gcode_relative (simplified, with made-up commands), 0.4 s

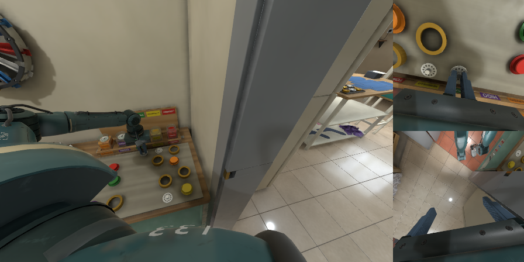R 349 -229 1291, 0 0 -100, 0 100 0, 110. L 377 508 862, -1 1 -100, -67 74 1, 11. Base. Head 29 40. Camera 104 41 1391, 67 36 -65, 48 -88 0

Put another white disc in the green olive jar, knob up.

T2 G91 G1 X16.8 Y21.8 Z65.0 A0.0 B0.0 C0.0 S0.3
